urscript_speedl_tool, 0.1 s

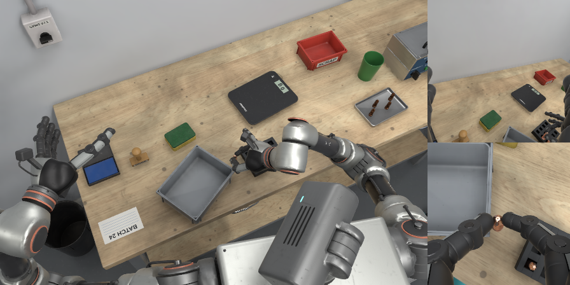R 67 1047 535, -55 73 40, 53 -6 85, 7, tips 0 -14 144, 23 85 142, 0 11 146, -23 85 142. L -292 702 419, 25 7 96, 94 -23 -23, 126, tips 0 76 145, 23 -74 147, 0 -74 147, -23 -74 147. Base. Camera 1180, 0 87 49, 100 0 0

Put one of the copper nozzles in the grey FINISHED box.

speedl(in_tool([0.114, -0.187, 0.098, 0.00, 0.00, 0.00]), a=5) # right
rq_move(255) # right
set_thumb([0.000, 0.000, 0.000]) # right
set_index([0.000, 0.014, -0.011]) # right
set_middle([0.000, 0.000, 0.000]) # right
set_ring([0.000, 0.014, -0.011]) # right
speedl(in_tool([0.000, 0.000, 0.000, 0.00, 0.00, 0.00]), a=5) # left
rq_move(0) # left
set_thumb([0.000, 0.000, 0.000]) # left
set_index([0.000, 0.000, 0.000]) # left
set_middle([0.000, 0.000, 0.000]) # left
set_ring([0.000, 0.000, 0.000]) # left
set_base([0.000, 0.000, 0.00])
